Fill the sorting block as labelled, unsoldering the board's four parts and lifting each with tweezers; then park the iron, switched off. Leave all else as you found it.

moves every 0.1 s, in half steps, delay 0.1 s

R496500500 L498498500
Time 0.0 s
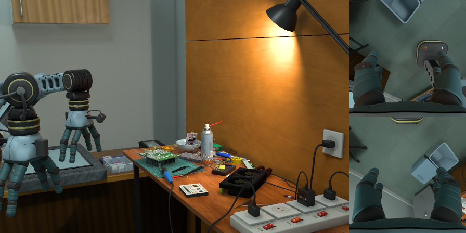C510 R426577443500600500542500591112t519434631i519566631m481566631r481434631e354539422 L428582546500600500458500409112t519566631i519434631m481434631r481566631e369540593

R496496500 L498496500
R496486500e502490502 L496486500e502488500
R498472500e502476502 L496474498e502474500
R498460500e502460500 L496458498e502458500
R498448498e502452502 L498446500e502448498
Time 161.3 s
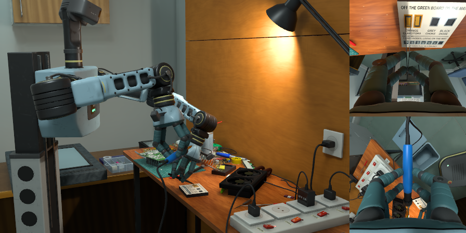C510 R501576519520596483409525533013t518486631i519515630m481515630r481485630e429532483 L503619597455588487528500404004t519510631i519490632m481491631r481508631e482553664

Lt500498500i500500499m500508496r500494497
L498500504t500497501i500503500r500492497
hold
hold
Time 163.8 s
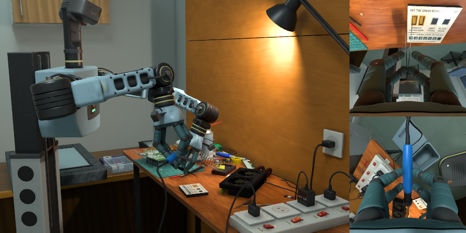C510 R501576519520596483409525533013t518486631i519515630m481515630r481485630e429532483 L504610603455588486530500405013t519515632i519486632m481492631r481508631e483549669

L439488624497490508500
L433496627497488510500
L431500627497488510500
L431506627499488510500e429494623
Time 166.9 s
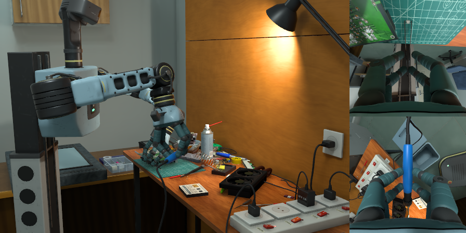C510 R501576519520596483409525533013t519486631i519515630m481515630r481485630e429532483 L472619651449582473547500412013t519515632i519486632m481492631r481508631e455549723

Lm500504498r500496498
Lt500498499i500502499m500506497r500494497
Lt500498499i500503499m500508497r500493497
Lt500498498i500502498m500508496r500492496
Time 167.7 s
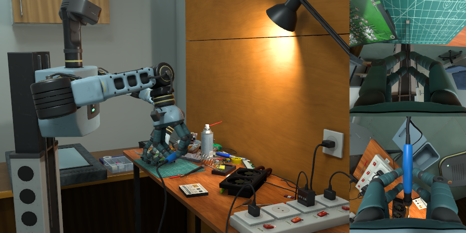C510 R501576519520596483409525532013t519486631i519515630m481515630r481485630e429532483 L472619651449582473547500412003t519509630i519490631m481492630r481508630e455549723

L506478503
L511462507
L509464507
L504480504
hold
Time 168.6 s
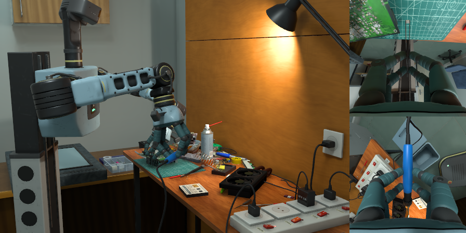C510 R501576519520596483409525533013t519486631i519515630m481515630r481485630e429532483 L474613652450582473547500412003t519509630i519490631m481492630r481508630e454548724

L563494411498450500500
L567494391498442500500e549506457
L569494377498438500500
L567494373500436500500
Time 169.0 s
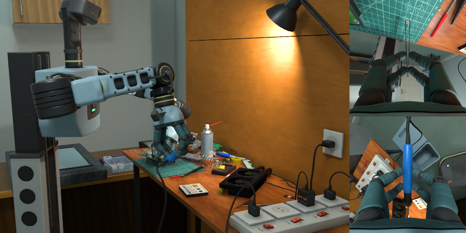C510 R501576519520596482409525532013t519486631i519515630m481515630r481485630e429532483 L485613636459582459571500429003t519509630i519490631m481492630r481508630e461549719

L563494370498436498500
L564494369498434498500
L562494368498434498500
L562494368498434498500
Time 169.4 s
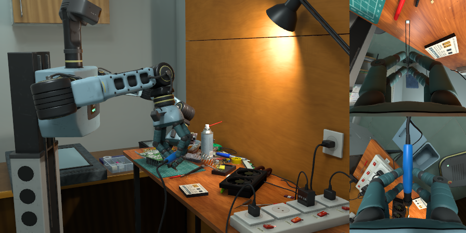C510 R501576519520596482409525532013t519486631i519515630m481515630r481485630e429532483 L497612613477582448592501461003t519509630i519490631m481492630r481508630e470550708

L560494366498436498500e551484405
L558494366498436498500e546482399
L555494372498440498500e541480388
L550496381498444498500e531484387
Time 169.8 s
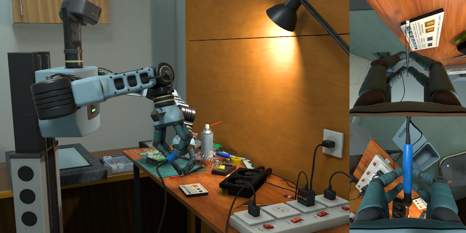C510 R501576519520596482409525533013t519486631i519515630m481515630r481485630e429532483 L508612589498582443600502498003t519509630i519490631m481492630r481508630e479548691

L542498400498452498500e520490402
L531502421498462496500
L520512448498476496500
L512518469
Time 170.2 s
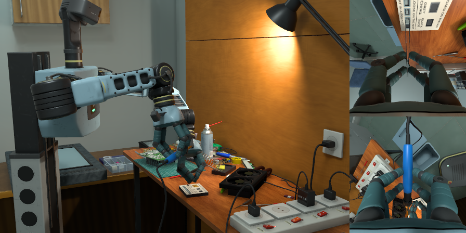C510 R501576519520596483409525533013t519486631i519515630m481515630r481485630e429532483 L515612572513582445597501525003t519509630i519490631m481492630r481508630e483547673

L504516484
hold
hold
hold
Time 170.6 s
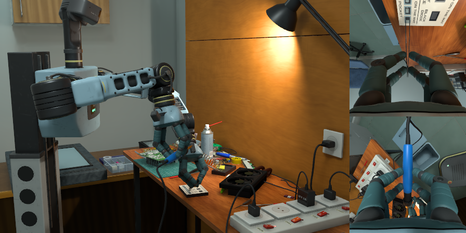C510 R501576519520596483409525532013t519486631i519515630m481515630r481485630e429532483 L517615568516582445596500528003t519509630i519490631m481492630r481508630e483548668

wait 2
L500504502
L500508502500498500500
L498510500
L498508498
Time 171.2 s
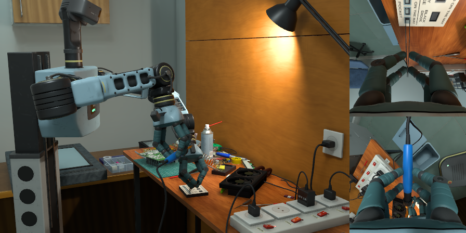C510 R501576519520596483409525533013t519486631i519515630m481515630r481485630e429532483 L517615568516582445596500528003t519509630i519490631m481492630r481508630e483549668

hold
L500502500
hold
hold
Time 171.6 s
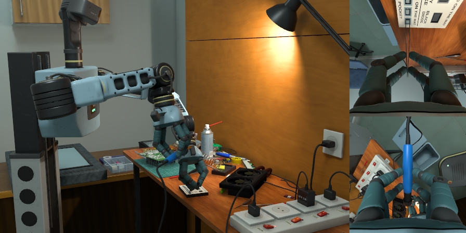C510 R501576519520596483409525533013t519486631i519515630m481515630r481485630e429532483 L517617568516582445596500529003t519509630i519490631m481492630r481508630e483549667

hold
hold
hold
L496498502
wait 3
Lt500505500i500496500m500503500r500497500
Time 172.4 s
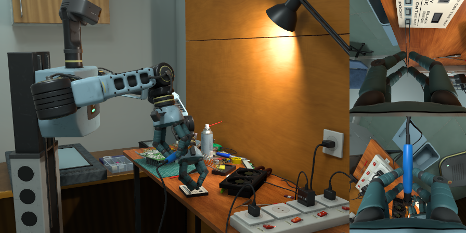C510 R501576519520596483409525533013t519486631i519515630m481515630r481485630e429532483 L517617568516582445596500529003t519509630i519490631m481492630r481508630e483549667

Lt500507500i500496499m500505499r500496500
Lt500507499m500505499
Lt500502500i500498500m500507498r500494498
Lt500498500i500500501m500508497r500492497
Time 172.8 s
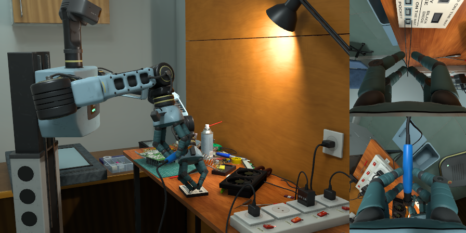C510 R501576519520596483409525533013t519486631i519515630m481515630r481485630e429532483 L517617568516582445596500529012t519515630i519487630m481492631r481508632e483549667

Lt500496501
hold
hold
hold
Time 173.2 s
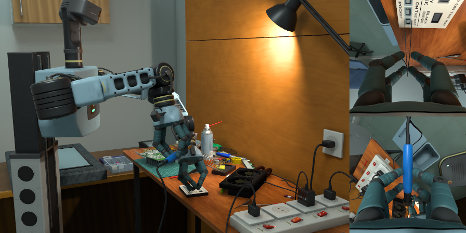C510 R501576519520596483409525533013t519486631i519515630m481515630r481485630e429532483 L517617568516582445596500529010t519513631i519486631m481492631r481508632e483549667

hold
L495484511
L491470523500502500500
L489456541500508500500
R499498508500500500500 L485454557500516500500
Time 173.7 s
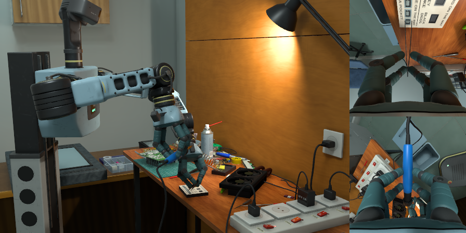C510 R501576519520596483409525533013t519486631i519515630m481515630r481485630e429532483 L516614570516582445596500528009t519512631i519487631m481492631r481508632e483548669

R508500535501506508500 L481458590500536500500
R514502568504512519500 L474464620500556500500
R504506605505518527500 L467472641500570502500
R485508627506520531500e602454556 L461478646500578502500
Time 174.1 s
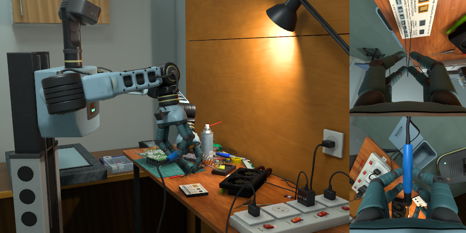C510 R502576526513598484409518537013t519486631i519515630m481515630r481484630e435529485 L513607586504582443600499506009t519512631i519487631m481492631r481508632e482545684

R466510635506520531500e594460561 L453482646500582502500
R456510636508520531500e587468565 L449484643500584502500
R450512633510520531500e581478568 L447486641500586502500
R448514633510520531500 L447488641500586502500
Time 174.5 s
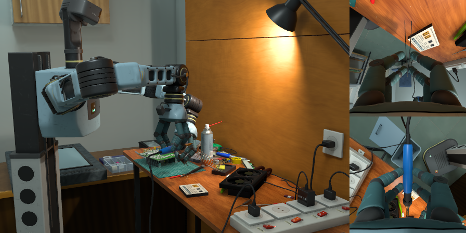C510 R497578550492599487412500548013t519486631i519515630m481515630r481484630e452522495 L505604612477582448591499459009t519512631i519487631m481492631r481508632e475547702

R446516633512520532500 L445490641502588502500
R444514632513520530500 L443490640502588502500
R443514630513520530500e558510571 L441490640502590502500
R441516628514520532500e552512571 L440492638502590502500
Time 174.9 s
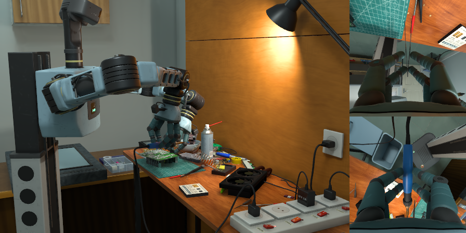C510 R488581574473596495421481558013t519486631i519515630m481515630r481484630e465520508 L495602637454582466558499419009t519512631i519487631m481492631r481508632e469547710

R439516628514522532500e548520570 L438492638502590502500
R439518628517522530500e542526567 L436494635502590502500
R437518626517522530500e538534567 L434494635504590502500
R435520625517522530500e535542566 L432496635504590502500
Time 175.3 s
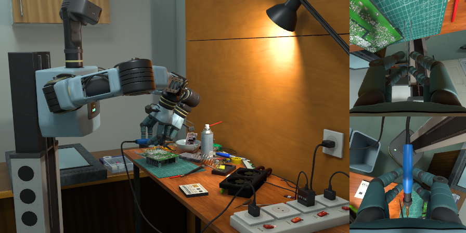C510 R477584597456589507434462565013t519486631i519515630m481515630r481484630e474523521 L484601662444583494508499400009t519512631i519487631m481492631r481508632e462545718

R435520625517522528500e530546568 L428496635504590502500
R433522623517522528500e525546565 L424500630502590502500
R433522623519522528500e520552567 L424502616502586502500
R432524621519522528500e516558568 L428504596502580502500
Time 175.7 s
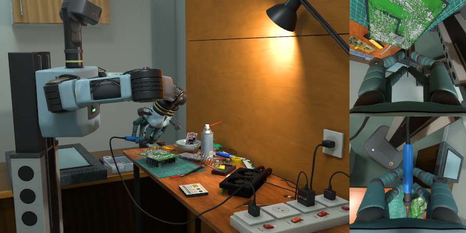C510 R466588620442579520450446568013t519486631i519515630m481515630r481484630e480530534 L472601687450583524456500410009t519512631i519487631m481492631r481508632e450542727

R432528619519520526500e510560568 L441506560504566502500
R430530617519520524500e504566565 L455510523504550502500
R428534616519522524500e498572566 L473508503502530502500
R426536612519522524500e492572566
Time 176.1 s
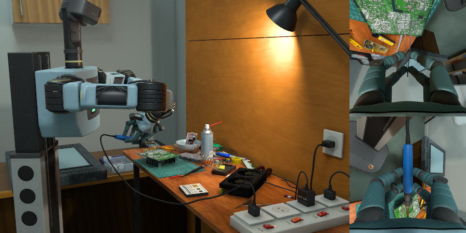C510 R453593642433566535468432567013t519486631i519515630m481515630r481485630e482540547 L463603697462582542426500433009t519512631i519487631m481492631r481508632e438542733

R428540602518520522500e487570563
R433542589518518520500e482570552
R442540566514516516500
R455536543513514512500t499525487i501461472m501461473r501538473
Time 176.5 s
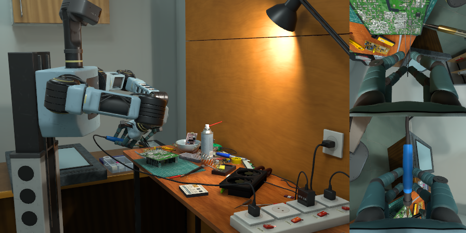C510 R441600661429552548485423562013t519486631i519515630m481515630r481485630e480552559 L462603697463582543424500436009t519512631i519487631m481492631r481508632e438542733

R473524523
R487512509
R496504502502504500500 L498498498
hold
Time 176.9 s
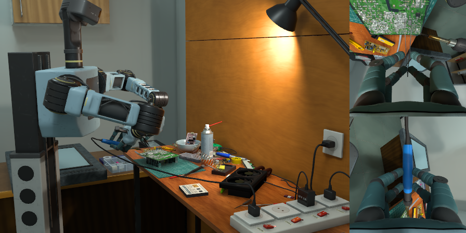C510 R436603666429547553491420559013t518486631i519515630m481515630r481485630e478559562 L462603697463582543424500435009t519512631i519487631m481492631r481508632e438542733

hold
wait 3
L498500496
hold
hold
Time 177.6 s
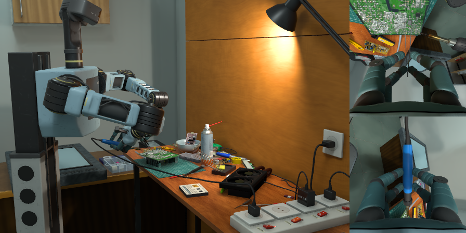C510 R437604666430547554492420559013t518486631i519515630m481515630r481485630e478560562 L462603697463582543424500435009t519512631i519487631m481492631r481508632e438542733

L498498498
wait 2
R502502500 L492510501
R508506503 L485520504502500500500
R511510507 L483526508
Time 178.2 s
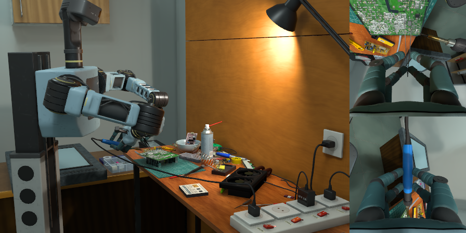C510 R437604666430547554492420559013t518486631i519515630m481515630r481485630e478560562 L462603697463582543424500435009t519512631i519487631m481492631r481508632e438542733

R513510508 L485524510
R511510507500502502500 L489520509
R509508505 L489518509
L491512505
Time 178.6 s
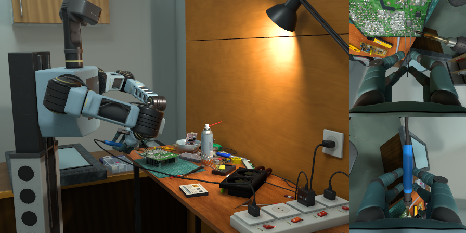C510 R439606667430546554492420559013t518486631i519515630m481515630r481485630e477562563 L460608699463582544424500435009t519512631i519487631m481492631r481508632e436543733

hold
R498500500
hold
hold
hold
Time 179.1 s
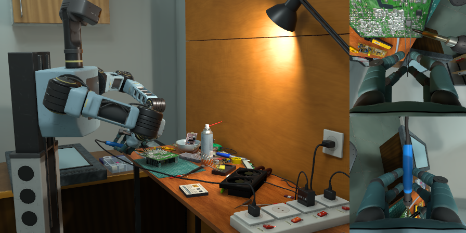C510 R440606668430546554493420559013t518486631i519515630m481515630r481485630e477562564 L459610699463582544424500435009t519512631i519487631m481492631r481508632e435543734

Lt500497500i500504500m500502498r500498498
hold
Lm500503498
Lm500505497r500496497
Lt500498501i500503500m500508497r500494497
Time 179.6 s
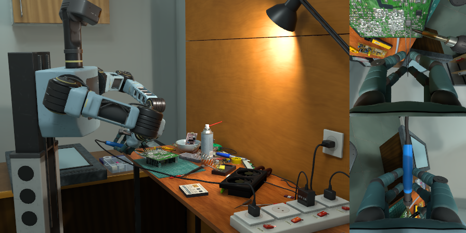C510 R440606668430546554493420559013t518486631i519515630m481515630r481485630e477562564 L459610699463582544424500435005t519510631i519489631m481491631r481509631e435543734

Lt500497501i500504500r500492497
hold
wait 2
Lt500500497i500500499m500503499r500497499
Lt500502498i500498499m500505498r500496499
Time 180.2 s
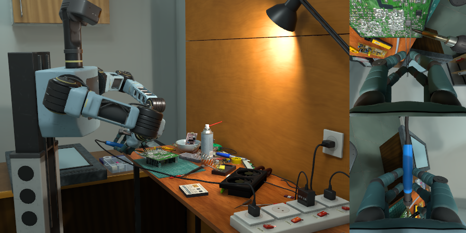C510 R440606668430546554493420559013t518486631i519515630m481515630r481485630e477562564 L459610699463582544424500435003t519510633i519490632m481492631r481508631e435543734

Lt500503498i500497499m500507497r500494498
Lt500501498i500499499m500508497r500493497
Lt500498499i500501499r500492496
Lt500498501i500502500
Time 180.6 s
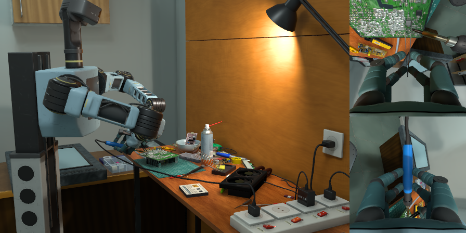C510 R440606668430546554493420559013t518486631i519515630m481515630r481485630e477562564 L459610699463582544424500435008t519512630i519488631m481492631r481508631e435543734

hold
hold
hold
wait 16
Lt500504500i500498500m500503499r500497499
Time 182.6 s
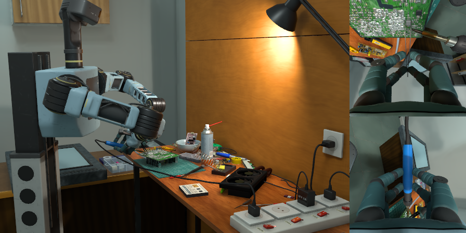C510 R440606668430546554493420559013t518486631i519515630m481515630r481485630e477562564 L459610699463582544424500435005t519511631i519489631m481492631r481508631e435543734

Lt500507500i500497500m500504498r500496499
Li500496500m500506497r500494498
Lt500501500i500499500m500507497r500493498
Lt500498500m500508496r500492497
